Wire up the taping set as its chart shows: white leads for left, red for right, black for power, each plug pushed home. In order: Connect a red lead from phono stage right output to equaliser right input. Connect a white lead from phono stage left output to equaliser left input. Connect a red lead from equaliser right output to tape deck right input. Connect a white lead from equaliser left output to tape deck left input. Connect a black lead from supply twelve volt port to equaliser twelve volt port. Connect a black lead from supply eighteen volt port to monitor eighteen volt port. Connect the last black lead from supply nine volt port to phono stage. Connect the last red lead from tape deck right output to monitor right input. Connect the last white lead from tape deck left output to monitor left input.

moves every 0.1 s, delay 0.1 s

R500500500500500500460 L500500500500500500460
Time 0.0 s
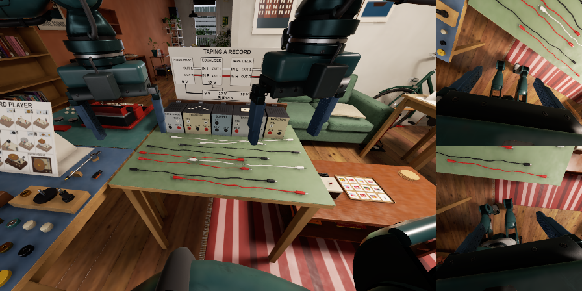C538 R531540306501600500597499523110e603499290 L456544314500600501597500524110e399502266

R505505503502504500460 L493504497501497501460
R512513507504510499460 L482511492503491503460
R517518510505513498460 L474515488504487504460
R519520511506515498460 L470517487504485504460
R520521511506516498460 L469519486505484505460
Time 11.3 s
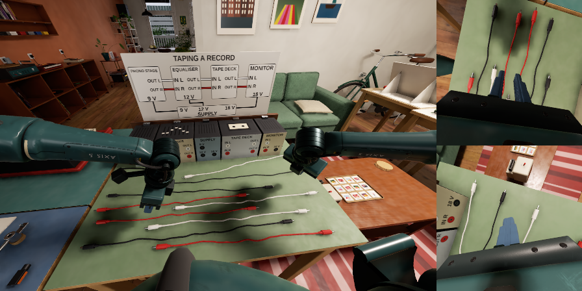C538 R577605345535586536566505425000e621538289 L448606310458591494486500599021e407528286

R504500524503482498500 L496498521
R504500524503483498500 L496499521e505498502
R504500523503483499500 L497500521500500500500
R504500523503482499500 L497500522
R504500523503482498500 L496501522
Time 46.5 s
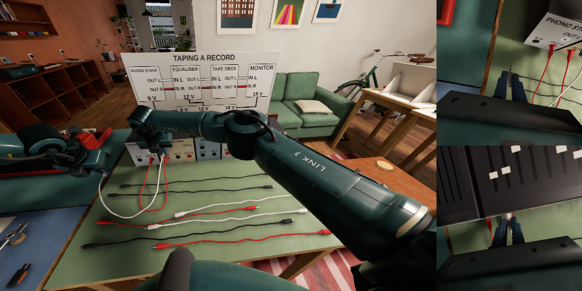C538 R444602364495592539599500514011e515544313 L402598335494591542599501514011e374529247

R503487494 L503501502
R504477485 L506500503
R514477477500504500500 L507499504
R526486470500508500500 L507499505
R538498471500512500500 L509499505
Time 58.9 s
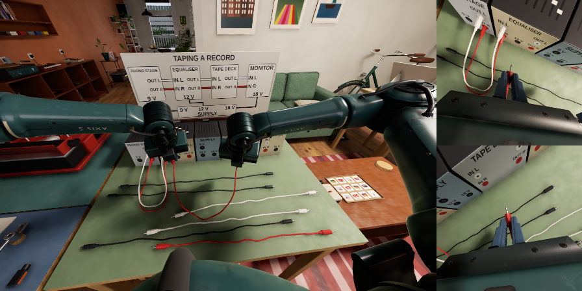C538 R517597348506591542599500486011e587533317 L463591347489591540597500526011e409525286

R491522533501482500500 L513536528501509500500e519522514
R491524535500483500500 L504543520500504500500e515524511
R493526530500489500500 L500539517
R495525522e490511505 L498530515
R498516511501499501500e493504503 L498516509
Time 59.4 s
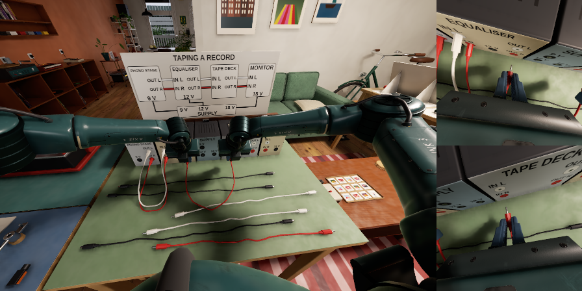C538 R513609364496591542599499512011e585539319 L468608360494591541599500514011e416535291

Re500501500 L499505503
hold
hold
hold
hold
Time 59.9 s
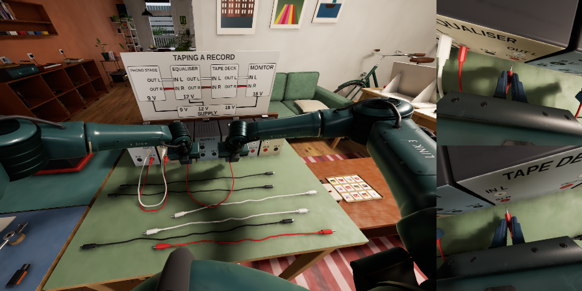C538 R513612366495590543599500513011e584540319 L467612363494591541599500514011e418538292

R500501502 L500500502
R499501505 L501499504
R499502506 L501499505
R500501505 L501500505
R500501505 L500500505
R500500506 L500499506
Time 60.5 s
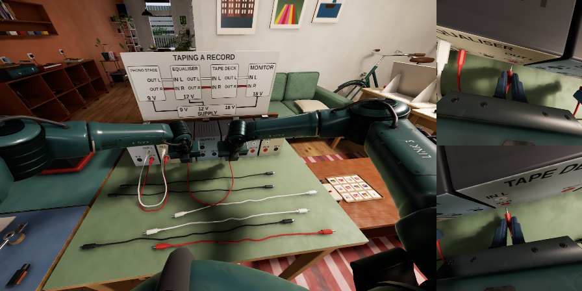C538 R513613369495590543599500513011e583540320 L468612365494591541599500514011e419539293

R499500505 L500500506
R499500505 L499500505
R499500505 L499500505
R499500506500501500500 L499500506
R499500506 L499500506
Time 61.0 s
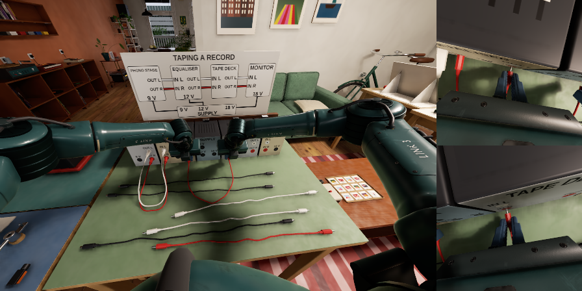C538 R512613371495591542599500513011e581541321 L467612367494591541599500514011e421540294

hold
R500500503
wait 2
L499500503
R500500504 L499500505
R500500506 L499500507
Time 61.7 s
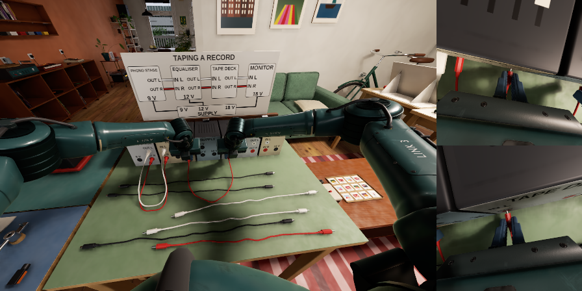C538 R512613372495591542599500512011e581541321 L467612368494591541599500514011e421540294

R499500508 L499500508
R499500510 L498500510
R499500512 L498500512
R499500513 L498500513
R499500512 L498500512
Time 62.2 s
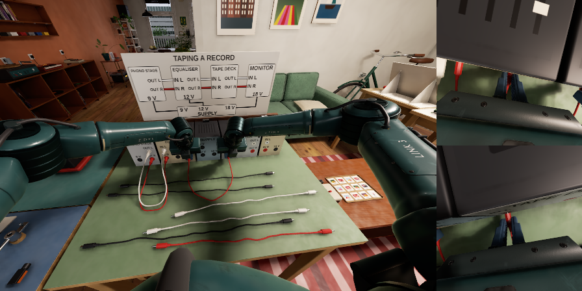C538 R512613374495591541599499513011e580541321 L467612370494592540599501514011e422541295

hold
R499501510502500500500 L498499510
R500500508 L498499508502500499500
R500500507501500501500 L498499506
R500500506
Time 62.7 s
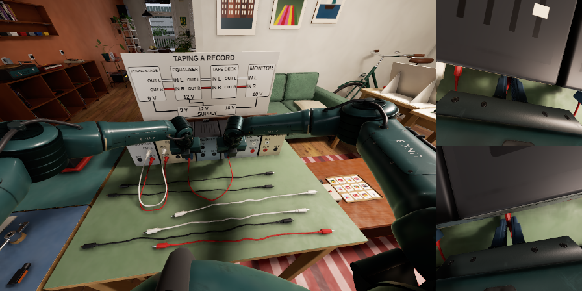C538 R512613374496592540599499512011e579541322 L467612370494592538599500514011e423541295

L498499506
R500501507502500500500
hold
R500500506502500500510 L498499506501500501510
R500500504 L498499505
R501500501 L498500502502499500500
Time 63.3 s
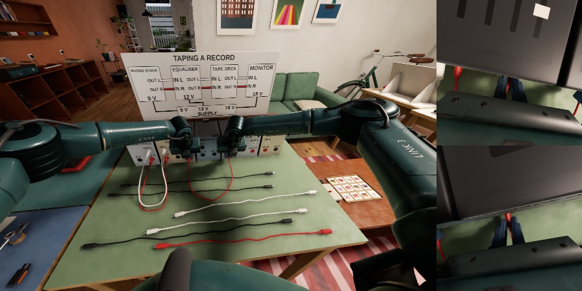C538 R512613374496591541599499513015e580541321 L467612370495592538599500513015e423541295

R501494493500500500500 L496492497
R501482489 L497480491
R507476483500502500500 L502476480500497500500
R516477475500504500500 L501479468500493501500
R527486473500509500500 L501489465500488501500
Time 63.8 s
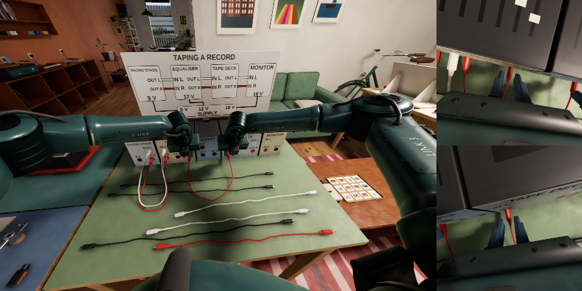C538 R514607369496591541599499511021e584537319 L467605365494592540599500516021e419535293

R536497476500513500500 L500499469500484501500
R539504481500515500500 L499504475500482501500
R537505484500517500500 L499504478500482500500
R532504485499517499500 L498504480500482500500
R530503487499516499500e514499490 L498504481500482501500
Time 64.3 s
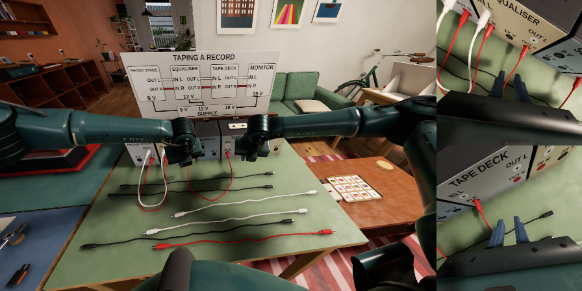C538 R532604357505591542599500487021e598536312 L467603349482591537590500544021e417530291

R529503488500517500500e515498489 L499504481499482501500
R527503488500517500500 L500503481499482500500
R526502488500516499500 L499503482500482500500
R526502488500516499500 L499502482500482501500
R525502488500517500500 L500502482500483501500
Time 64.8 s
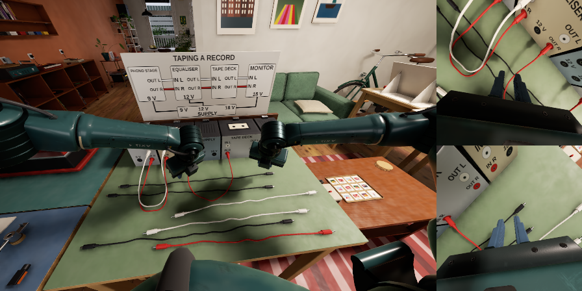C538 R549606350520591537589499454021e608537305 L467606338469591527567501574021e421530292

R525503488500517500500 L500502483500483501500
R525502488500516500500 L499503483500482500500
R526502488500516499500 L500502483500482500500
R525502488500516499500 L500502482500482501500
R525502488500516500500 L500502483500482501500
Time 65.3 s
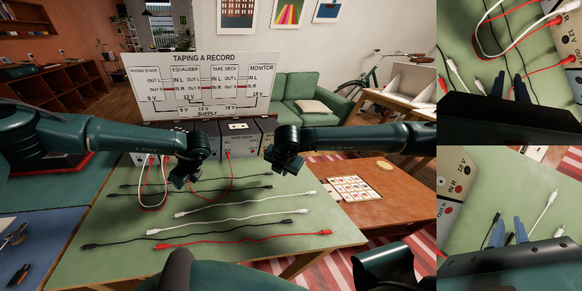C538 R562607344530590531572500431021e613539300 L467607329462591517542501591021e423532293

R525502488500517500500 L500502483500483500500
R525503487500517500500 L500503483500483500500
R524503487500516500500 L500503483500482501500
R524503488499516500500 L501504482500482501500
R524504488500517500500 L500504483500482500500
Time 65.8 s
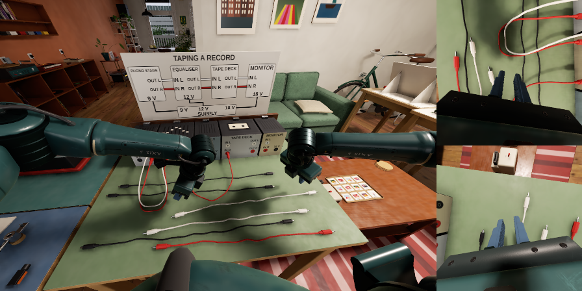C538 R577608336538590519545500411021e621541290 L467608319457590502505500600021e424534294

R523506488500517499500 L500505483500482500500e500501500
R521509489500516499500 L501508483500482501500e502505501
R519513490500515500500 L501512485500483501500e500510501
R513511493500511500500 L501511490499488500500e500509501
R505504497 L500505496500494500500
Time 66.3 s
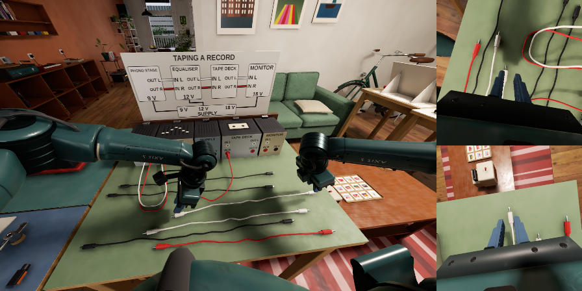C538 R589613330543590507516500401021e624543285 L468613310458590488473500596021e424537294

hold
R500500500
L500500500
R499506502 L500506500500500499500
R497515503500501501500 L500515499500500498500
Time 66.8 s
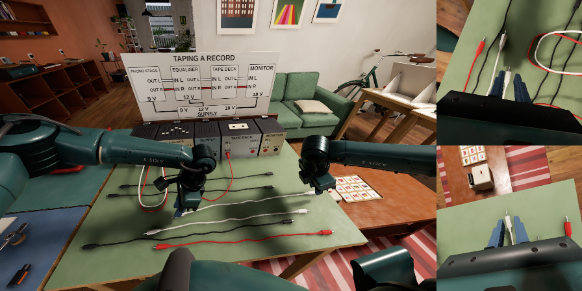C538 R589614330543590506514500401021e624543285 L468614309459590487470500595021e424538294

R497519503 L500518500
R498516502500500501500 L500515500
R499510500500500501500 L500509500
hold
hold
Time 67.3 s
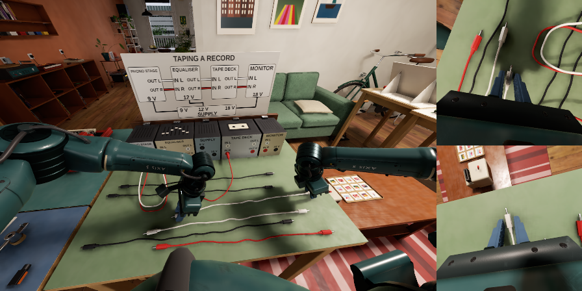C538 R588621331542591506513500401021e623545288 L468621309460591487470500595021e424542295

R500501500499500500479 L500502500500500500479
hold
hold
hold
R500501501
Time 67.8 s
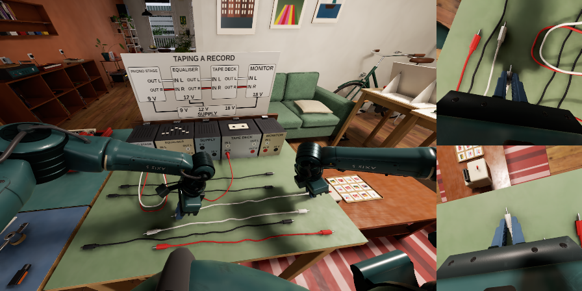C538 R588621331542591505513499401011e623545288 L468621310460591488469499595011e424542295

hold
hold
R495488500501499500500 L504487500499503500500
R488476499501496500500 L507473502499506500500
R482471499500491500500 L506470505500510500500
R479473501500486500500e496490506 L502475505500515500500e501491499
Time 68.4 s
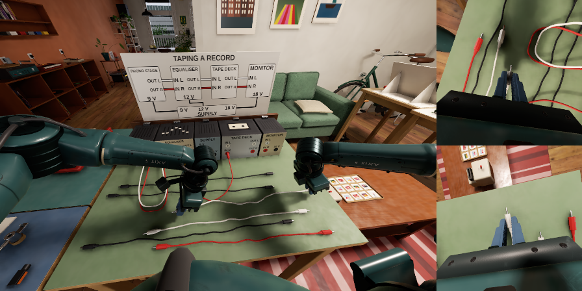C538 R583613331541591508520500402011e622543288 L470612311459591491478500598011e425537295

R478477502500484500500 L500478506500518500500e497482497
R478479502500484500500 L499479507500518500500
R479481502500483500500 L500481507500518500500
R479482502500483500500 L499483507500518500500
R478482502500484500500 L499483507500518500500
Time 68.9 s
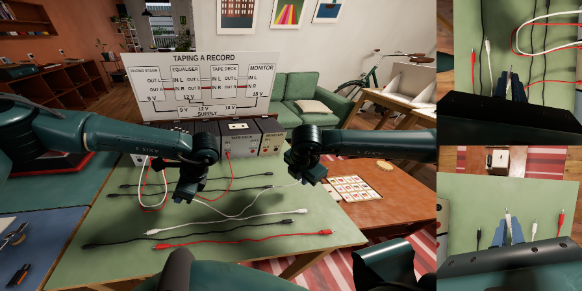C538 R573602332537591520547500412011e620539291 L470602314458591504509500600011e424530293

R478483502500484500500 L499483507500518500500
R479484502500483500500 L500485508500517500500
R478484503500483500500 L500487509500517500500
R478486505500484500500 L499488511500518500500
R476488507500484500500 L499489513500518500500
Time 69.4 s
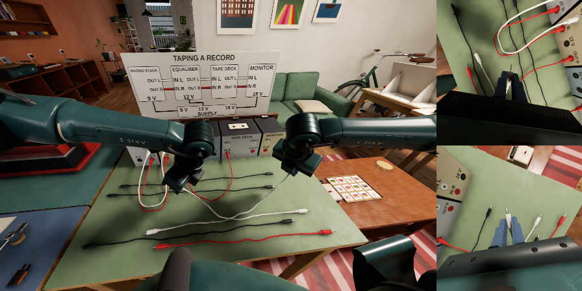C538 R560593333529591530572500431011e617535295 L469593318462591518542500591011e421524291

R475491509500483501500 L500492515500518500500
R474494511500483501500 L500494516500518500500
R473497514500484500500 L500496518500518500500
R472501516501484500500 L500499521500518500500
R470505520501483501500 L499503525500518500500
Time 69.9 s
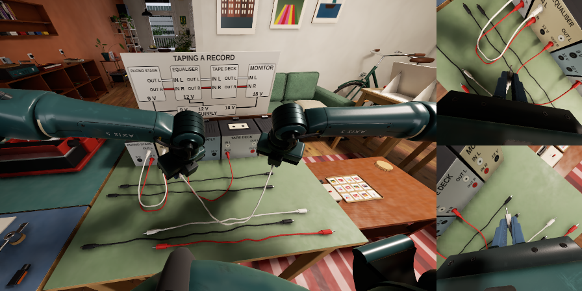C538 R544589340517591538591500459011e608532303 L469590328471591530573501568011e416522289

R469508522500483501500 L500506527500518499500
R468510523500484500500 L500508528500518499500
R468510524501484500500e478499516 L500509530500518500500
R468510524501483501500 L500509531500518500500
R468509524500483501500 L500510531500518500500
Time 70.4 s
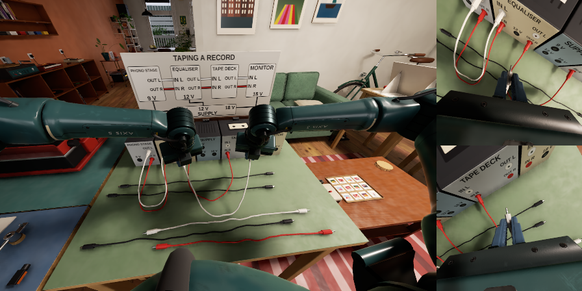C538 R528594351505591542599500487011e599532311 L469593343481591537591501542011e414526289

R468511525500484500500 L500510532501518500500
R470513527501485500500 L500512533501517500500
R479513527501489501500 L499513532500512499500
R489512523500495501500 L498513528500507499500
R496508514 L499508516
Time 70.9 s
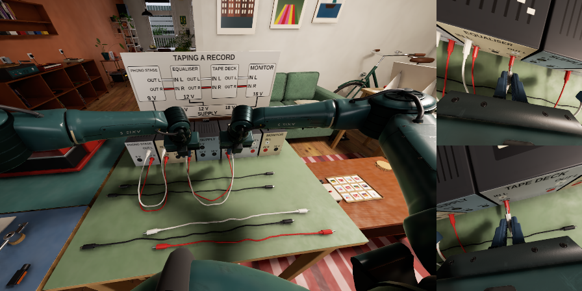C538 R514601365494591542599500513011e587535318 L468599360493591541599501515011e415533291

L500503505
hold
R501500499500500500500
R500500500
R500500502 L500500501
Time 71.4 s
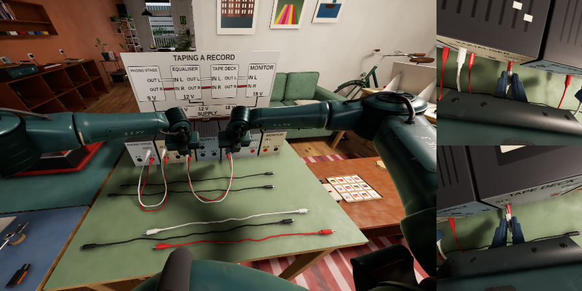C538 R513602368494591541599501513011e585537319 L467601363494591542599500514011e416535291

R500500503 L500499503
R499501504 L501500504
R499501504 L501500504
R499500504 L500500505
R499500505 L500499505
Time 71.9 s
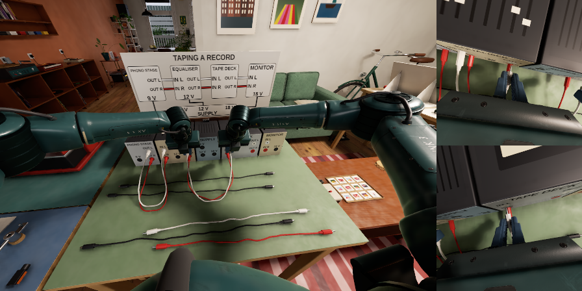C538 R513602369494591541599501513011e585537319 L467601365494591542599501514011e417535292

R499500505 L500500505
R499500505 L500500505
R500499506 L499500506
R500499507 L499499506
L499499505
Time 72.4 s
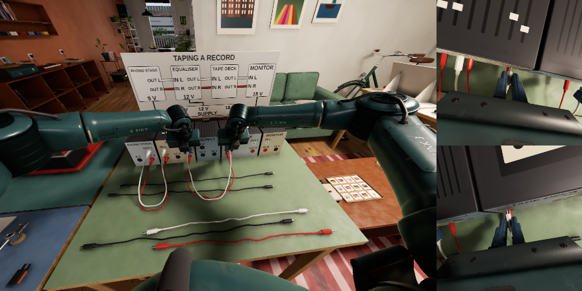C538 R512602372494591541599501513011e583537320 L467601368494591541599501514011e419536293

hold
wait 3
R500500504 L499500504
R500500506 L499500506
R500500508 L499500507
R499500510 L499500509
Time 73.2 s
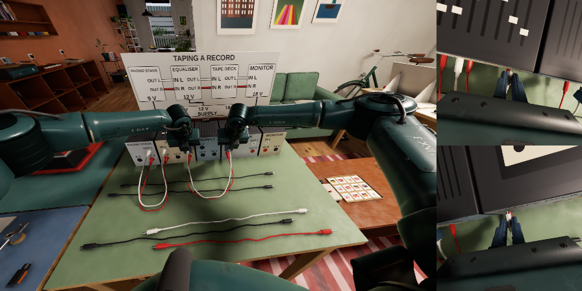C538 R512602373494591541599501513011e583537320 L467601369494591541599501514011e420537293

R499500511 L499500511
R499500513 L498500513
R499500512 L498500512
R499500513 L498500513
R500500512 L498499512502500500500
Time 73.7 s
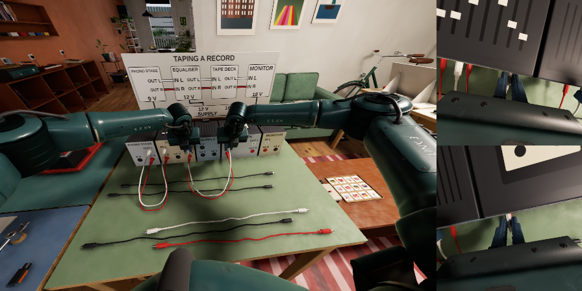C538 R512602375494592539599501513011e581538321 L467601371493592540599501514011e421538295

R500500510 L498499510
R500500509502500500500 L498499508502500500500
R500500507 L497499506
hold
hold
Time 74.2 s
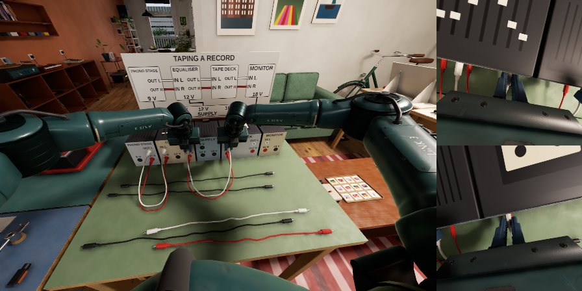C538 R512602374495592539599500513011e581537321 L467601370493592539599501514011e421537294

R501500504502500501510 L498499504502500500510
R502497500 L498498501
R502488491 L498488494
R503476485500501499500 L496476487500498501500
R509478477500506499500 L491474477500495501500
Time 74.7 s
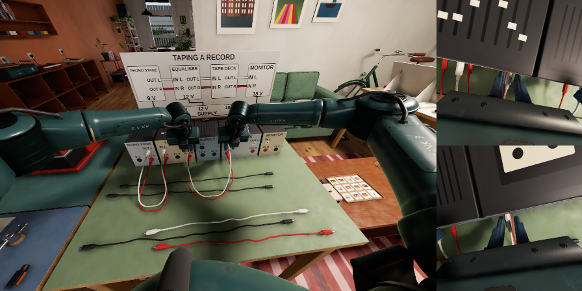C539 R512600372494591541599501513021e583536319 L466599368494591540599501514021e419535292

R516488472500511500500 L480480471500491500500
R519499475500515500500 L468489472500487500500
R520507482500517500500 L462497477500484500500
R519510486499518500500 L463502482500482501500
R517509488499519499500 L467502484500482501500
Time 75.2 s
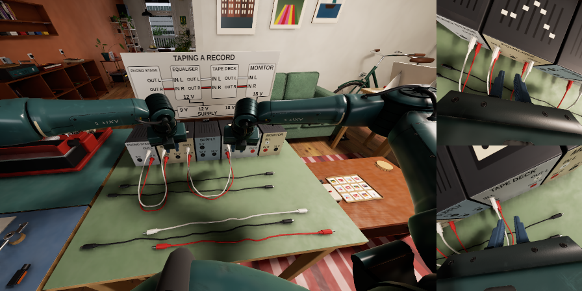C538 R522595360504591541599501488021e591534316 L452590354484591538593501536021e404528284

R516508489500519499500 L470501485500482500500
R515507489500518499500 L471501486500482500500
R515506489500518500500 L473501486500482501500
R514506489500519500500e500500500 L474501486500482501500
R514505489500519500500e500500500 L475501487500482501500
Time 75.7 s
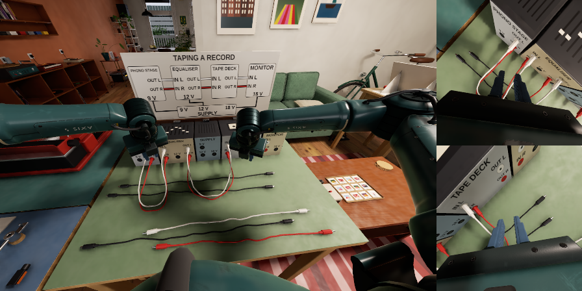C538 R530599354518591538590500457021e592535315 L438591346473591532578501563021e398527279

R514505489500518500500 L474501487500482500500
R514506489499518499500 L474500486500482500500
R513505489499518499500 L475500486500482501500
R513505489500519500500 L475501486500482501500
R513506489500519500500 L475502486500482500500
